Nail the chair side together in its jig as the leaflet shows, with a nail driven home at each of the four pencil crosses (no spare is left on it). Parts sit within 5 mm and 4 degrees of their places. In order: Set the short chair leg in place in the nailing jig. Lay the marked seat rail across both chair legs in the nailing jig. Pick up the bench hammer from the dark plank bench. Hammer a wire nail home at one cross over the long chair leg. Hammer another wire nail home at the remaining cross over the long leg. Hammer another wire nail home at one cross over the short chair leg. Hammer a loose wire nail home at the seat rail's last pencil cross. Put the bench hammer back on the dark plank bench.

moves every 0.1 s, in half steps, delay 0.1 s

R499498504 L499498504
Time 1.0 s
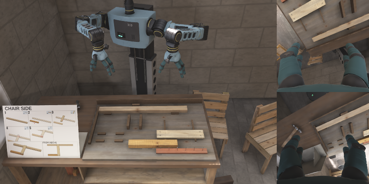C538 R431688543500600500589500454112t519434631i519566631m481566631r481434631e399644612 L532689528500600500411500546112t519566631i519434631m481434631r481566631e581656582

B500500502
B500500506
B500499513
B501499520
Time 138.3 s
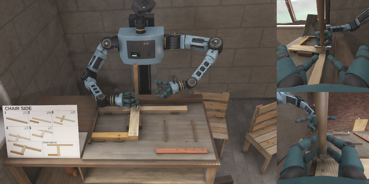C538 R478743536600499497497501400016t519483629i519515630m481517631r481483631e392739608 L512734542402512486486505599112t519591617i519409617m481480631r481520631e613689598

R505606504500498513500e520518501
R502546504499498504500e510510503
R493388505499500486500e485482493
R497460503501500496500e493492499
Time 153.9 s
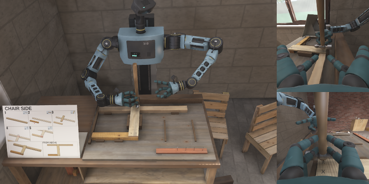C538 R478733536600495497497502400016t519483629i519515630m481517631r481483631e391739608 L512734542402512486486505599112t519591617i519409617m481480631r481520631e612689597

R507640504503500515500e524520500
R503562503502500507500e509508502
R493392505500500487500e484482494
R497462503501500496500e491494498
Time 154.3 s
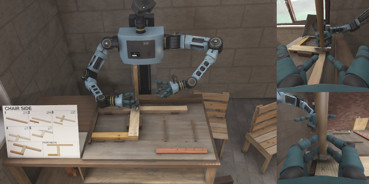C538 R478742536600499497497503400016t519483629i519515630m481517631r481483631e393740608 L512734542402512486486505599112t519591617i519409617m481480631r481520631e613689598

R506606505500498513500e521518500
R502548504500500506500e510510501
R493388505499500486500e485482493
R499462502501500496500e493494499
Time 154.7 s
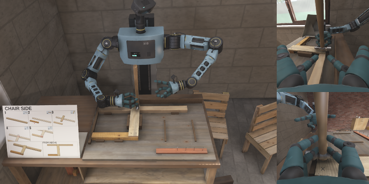C538 R478742536600499497497503400016t519483629i519515630m481517631r481483631e393740608 L512734542402512486486505599112t519591617i519409617m481480631r481520631e613689598

R506606502500498513500e521516500
R502548504500500506500e509508502
R493388505499500486500e484482494
R497462503501500496500e493494499
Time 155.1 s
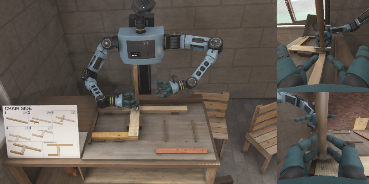C538 R478738536600497497497503400016t519483629i519515630m481517631r481483631e392739608 L512734542402512486486505599112t519591617i519409617m481480631r481520631e612689597

R506606502500500513500e520518501
R502548504500500506500e509510502
R495386506500500487500e484482494
R497462503501500496500e493494499
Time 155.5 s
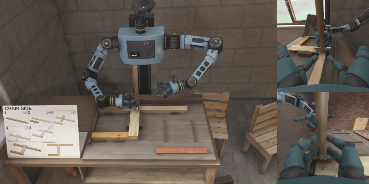C538 R478743536600499497497503400016t519483629i519515630m481517631r481483631e393740608 L512734542402512486486505599112t519591617i519409617m481480631r481520631e613689598

R506604505500498513500e520516501
R502548504500500506500e509508502
R493388505499500486500e484482494
R497462503501500496500e493494499
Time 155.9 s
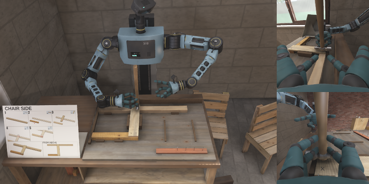C538 R478742536600499497497503400016t519483629i519515630m481517631r481483631e393740608 L512734542402512486486505599112t519591617i519409617m481480631r481520631e613689597

R506606505500498513500e521518500
R502546504500500506500e509510502
R493388505499500486500e482482493
R499462502501500496500e493494499
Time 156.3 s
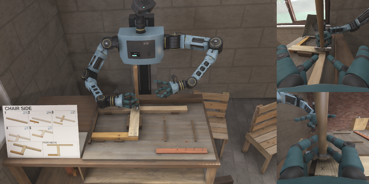C538 R478742536600499497497503400016t519483629i519515630m481517631r481483631e393740608 L512734542402512486486505599112t519591617i519409617m481480631r481520631e613689598

R507606504501498511500e521516500
R502546504500500506500
R493388505500500487500
R497462503500500497500
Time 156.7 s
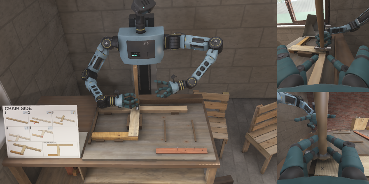C538 R478743536600498497497503400016t519483629i519515630m481517631r481483631e393740608 L512734542402512486486505599112t519591617i519409617m481480631r481520631e613689598

R506606505500498513500e520516501
R503546505500500503500e507506501
R493388505499500486500e480478493
R497462503501500496500e491492498
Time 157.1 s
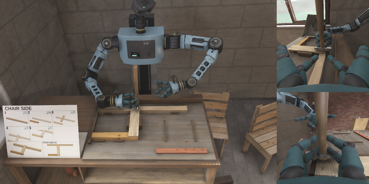C538 R478743536600498497497503400016t519483629i519515630m481517631r481483631e393740608 L512734542402512486486505599112t519591617i519409617m481480631r481520631e613689598

R505606504501498514500e520516501
R502546504500500506500e509510502
R493386505499500486500e484482494
R497462503501500496500e493494499
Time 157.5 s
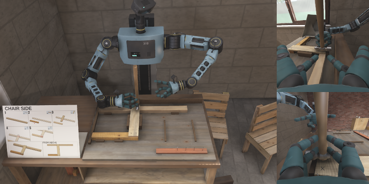C538 R478738536600496497497503400016t519483629i519515630m481517631r481483631e392739608 L512734542402512486486505599112t519591617i519409617m481480631r481520631e613689598

R507606504500500513500e521516500
R502546504500500506500e509510502
R493386505499500486500e482482493
R497462503501500496500
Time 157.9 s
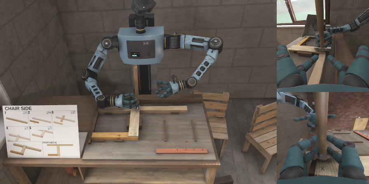C538 R478738536600496497497503400016t519483629i519515630m481517631r481483631e392739608 L512734542402512486486505599112t519591617i519409617m481480631r481520631e613689598

R507606504500498513500
R502546504500500506500e509508502
R495386506500500487500e482480493
R497462503501500496500e490492499
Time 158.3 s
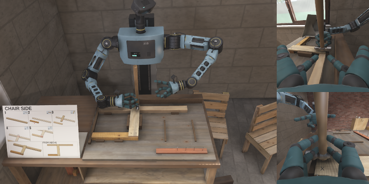C538 R478743536600498497497503400016t519483629i519515630m481517631r481483631e393741608 L512734542402512486486505599112t519591617i519409617m481480631r481520631e613689598

R506606505500498513500e521516500
R502548504500500506500e509508502
R493386505499500486500e484482494
R497462503501500496500e493494499
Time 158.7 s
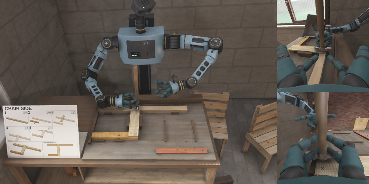C538 R478743536600499497497503400016t519483629i519515630m481517631r481483631e393740608 L512734542402512486486505599112t519591617i519409617m481480631r481520631e613689597

R505606504500498513500e521518500
R502546504500500506500e509508502
R493374505499500486500e481480492
R496386505501500490500e477478493
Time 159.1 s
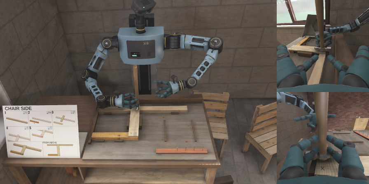C538 R478743536600498497497503400016t519483629i519515630m481517631r481483631e393741608 L512734542402512486486505599112t519591617i519409617m481480631r481520631e613689597

R503498505500498503500
R506582505501500511500
R502580504
R500548503
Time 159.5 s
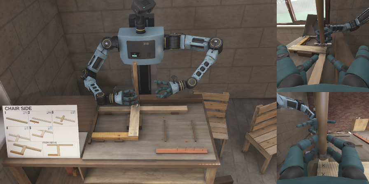C538 R478742536600499497497503400016t519483629i519515630m481517631r481483631e392740608 L512734542402512486486505599112t519591617i519409617m481480631r481520631e613689598

R500526503
R500512503
hold
hold
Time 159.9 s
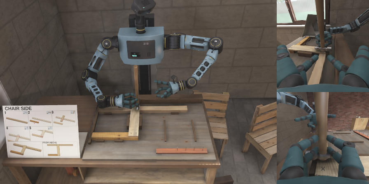C538 R478745536600499497497503400016t519483629i519515630m481517631r481483631e393741608 L512734542402512486486505599112t519591617i519409617m481480631r481520631e613689598

hold
R494414500503500490500
R490362499506500484500e476474488
R498484499504500498500e497492492
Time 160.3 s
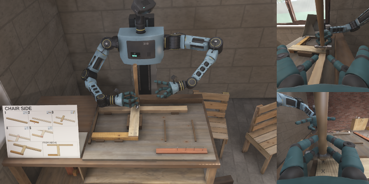C538 R478738536600496497497504400016t519483629i519515630m481517631r481483631e393741608 L512734542402512486486505599112t519591617i519409617m481480631r481520631e613689598

R507640504503498515500e527520499
R503562503500500506500e513510500
R495392503500500487500e484482494
R497462503500500497500e493494499
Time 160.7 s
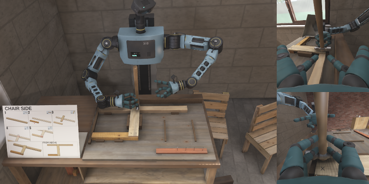C538 R478738536600496497497505400016t519483629i519515630m481517631r481483631e392739608 L512734542402512486486505599112t519591617i519409617m481480631r481520631e612689597

R506606505500498513500e521518500
R503548505499500504500e509510502
R493388505499500486500e484482494
R497462503501500496500e493494499
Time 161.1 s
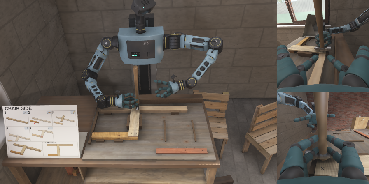C538 R478738536600496497497505400016t519483629i519515630m481517631r481483631e392739608 L512734542402512486486505599112t519591617i519409617m481480631r481520631e612689598

R505606504501498514500e521518500
R502548504500500506500e509510502
R493388505499500486500e484482494
R497462503501500496500e493492499
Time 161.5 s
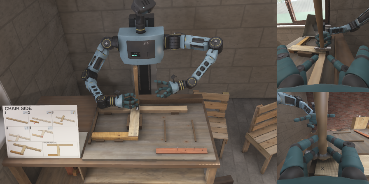C538 R478743536600498497497505400016t519483629i519515630m481517631r481483631e393741608 L512734542402512486486505599112t519591617i519409617m481480631r481520631e613689598

R506606502500500513500e521516500
R502548504500500506500e509510502
R493388505500500487500e482482493
R497462503501500496500e493494499
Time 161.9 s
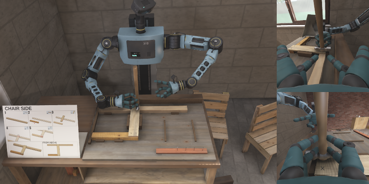C538 R478738536600497497497505400016t519483629i519515630m481517631r481483631e392739608 L512734542402512486486505599112t519591617i519409617m481480631r481520631e612689598

R506606502500498513500e521516500
R503548505499500504500e509510502
R495388506499500486500e482482493
R497462503501500496500
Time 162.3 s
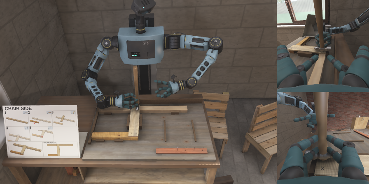C538 R478743536600498497497505400016t519483629i519515630m481517631r481482631e393740608 L512734542402512486486505599112t519591617i519409617m481480631r481520631e613689597

R506604502501498514500
R502548504500500506500
R493388505499500486500e481480494
R497462503501500496500
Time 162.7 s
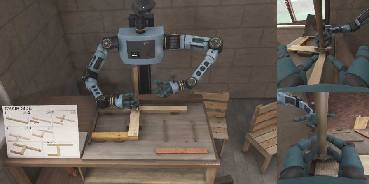C538 R478738536600496497497505400016t519483629i519515630m481517631r481482631e392740608 L512734542402512486486505599112t519591617i519409617m481480631r481520631e613689598

R506606502500500513500
R503548505500500506500
R495388506499500486500e481480494
R497462503500500497500
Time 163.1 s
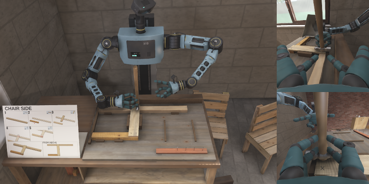C538 R478743536600498497497505400016t519483629i519515630m481517631r481482631e394741608 L512734542402512486486505599112t519591617i519409617m481480631r481520631e613689598

R506606502500498513500
R502548504500498506500
R493388505500500487500e481480494
R497462503501500496500e487490500
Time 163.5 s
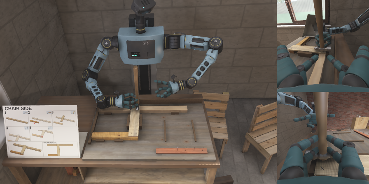C538 R478739536600497497497505400016t519483629i519515630m481517631r481482631e392740608 L512734542402512486486505599112t519591617i519409617m481480631r481520631e612689597

R506606505500500513500e518514500
R503548505499500504500e509510502
R493386505499500486500e484482494
R497462503501500496500e491494498
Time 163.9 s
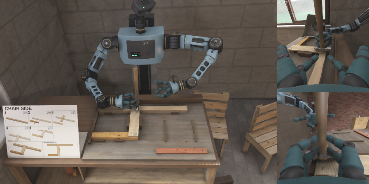C538 R478743536600498497497505400016t519483629i519515630m481516631r481482631e393741608 L512734542402512486486505599112t519591617i519409617m481480631r481520631e613689597

R506606502501498514500
R502548504500500506500
R493386505499500486500e484482494
R497462503501500496500e490492499
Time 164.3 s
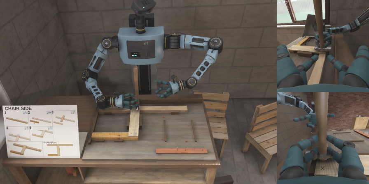C538 R478743536600498497497505400016t519483629i519515630m481517631r481482631e394741608 L512734542402512486486505599112t519591617i519409617m481480631r481520631e613689598

R506606502500500513500e518514500
R502548504500500506500e509508502
R493388505499500486500e484482494
R497462503500500497500e493494499
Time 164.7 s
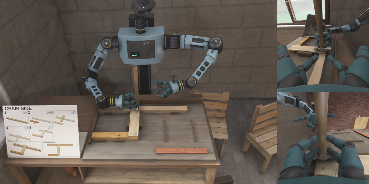C538 R478743536600498497497505400016t519483629i519515630m481516631r481482631e393741608 L512734542402512486486505599112t519591617i519409617m481480631r481520631e613689597

R505606504500498513500e521518500
R502548504500498506500e509510502
R493388505500500487500e482482493
R497462503501500496500e492494501
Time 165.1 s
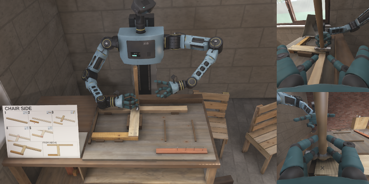C538 R478739536600497497497505400016t519483629i519515630m481517631r481482631e392740607 L512734542402512486486505599112t519591617i519409617m481480631r481520631e613689598

R506606505500500513500e520516501
R503548505500500506500e509508502
R493374505499500486500e481478492
R495388503501500490500
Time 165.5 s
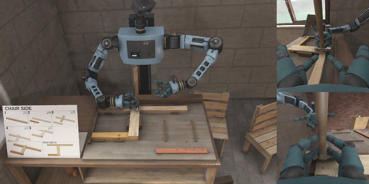C538 R478738536600496497497505400016t519483629i519515630m481517631r481482631e392739608 L512734542402512486486505599112t519591617i519409617m481480631r481520631e612689598

R502498504499498504500
R506582505501500511500
R503580505
R502550504
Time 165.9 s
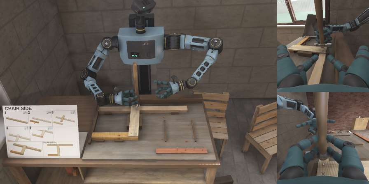C538 R478742536600499497497505400016t519483629i519515630m481517631r481482631e392740608 L512734542402512486486505599112t519591617i519409617m481480631r481520631e613689598

R499528504
hold
R499502502
hold
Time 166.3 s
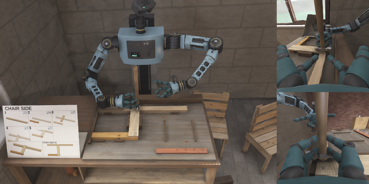C538 R478745536600499497497505400016t519483629i519515630m481517631r481483631e393741608 L512734542402512486486505599112t519591617i519409617m481480631r481520631e613689598

hold
R494414500501500490500
R492362501500500484500e476474488
R499484502501500498500e495492493
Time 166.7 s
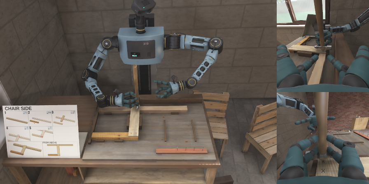C538 R478738536600496497497506400016t519483629i519515630m481517631r481482631e393741608 L512734542402512486486505599112t519591617i519409617m481480631r481520631e613689597

R507642504501498517500e527520499
R503562503500500506500e513512500
R495392503500500487500e484482494
R497462503501500496500e492494501
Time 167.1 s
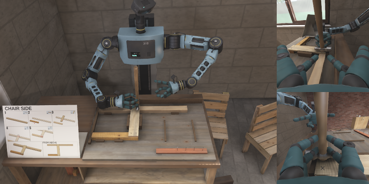C538 R478739536600496497497506400016t519483629i519515630m481517631r481482631e392740608 L512734542402512486486505599112t519591617i519409617m481480631r481520631e612689597

R505606504500498513500e521516500
R500548506499500504500e509510502
R493388505499500486500e483482496
R497462503501500496500e493494499
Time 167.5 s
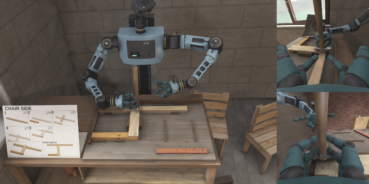C538 R478739536600496497497506400016t519483629i519515630m481517631r481482631e392740608 L512734542402512486486505599112t519591617i519409617m481480631r481520631e612689598

R506606502501500514500e521516500
R502548504500500506500e509510502
R493388505499500486500e482482493
R497462503500500497500
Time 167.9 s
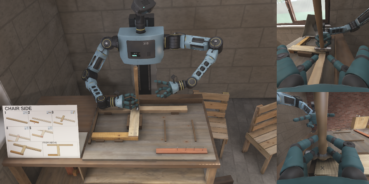C538 R478744536600498497497506400016t519483629i519515630m481516631r481482631e394741608 L512734542402512486486505599112t519591617i519409617m481480631r481520631e613689597

R506606502500498513500
R502548504500498506500
R495388506500500487500e481482494
R497462503501500496500e487490500
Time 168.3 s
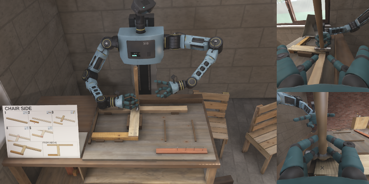C538 R478744536600498498498506400016t519483629i519515630m481516631r481482631e394741607 L512734542402512486486505599112t519591617i519409617m481480631r481520631e613689598

R506606505500500513500
R502546504499500504500
R493386505499500486500e483482496
R497462503501500496500e491492498
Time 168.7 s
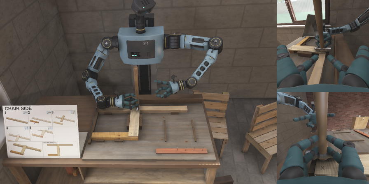C538 R478744536600498497497506400016t519483629i519515630m481516631r481482631e394741608 L512734542402512486486505599112t519591617i519409617m481480631r481520631e613689597

R506606502501500514500e518514500
R502548504500500506500e509508502
R493388505499500486500e482482493
R497462503501500496500
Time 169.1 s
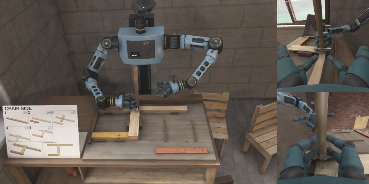C538 R478744536600498497497506400016t519483629i519515630m481516631r481482631e394741608 L512734542402512486486505599112t519591617i519409617m481480631r481520631e613689597

R506606505500498513500
R503548505500498506500
R493388505500500487500e482480493
R497462503501500496500e489490498
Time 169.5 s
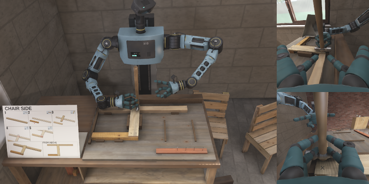C538 R478744536600498497498506400016t519483629i519515630m481516631r481482631e394741608 L512734542402512486486505599112t519591617i519409617m481480631r481520631e613689598

R506606502500500513500e518514500
R502546504499500504500e509508502
R493386505500500487500e481482494
R497462503500500497500e491494498
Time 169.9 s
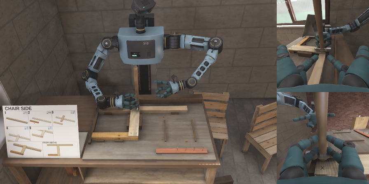C538 R478744536600498497497506400016t519483629i519515630m481516630r481482631e394741608 L512734542402512486486505599112t519591617i519409617m481480631r481520631e613689597

R506606502500500513500e521516500
R502548504499500504500e509508502
R493388505500500487500
R497462503500500497500
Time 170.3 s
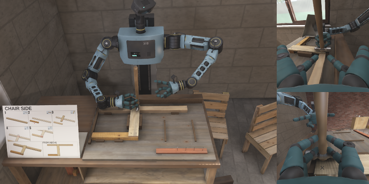C538 R478744536600498497497506400016t519483629i519515630m481516630r481482631e394741608 L512734542402512486486505599112t519591617i519409617m481480631r481520631e613689597

R506604505500498513500
R503546505502498504500e509508502
R493388505500500487500e480478493
R497462503501500496500e489490498
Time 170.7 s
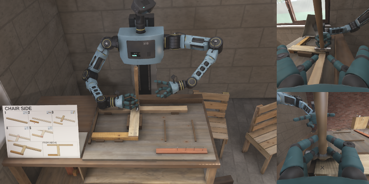C538 R478744536600498497497506400016t519483629i519515630m481516630r481482631e394741608 L512734542402512486486505599112t519591617i519409617m481480631r481520631e613689597

R507606504500500513500e520516501
R503546505499500504500e509510502
R493386505499500486500e481482494
R497462503501500496500
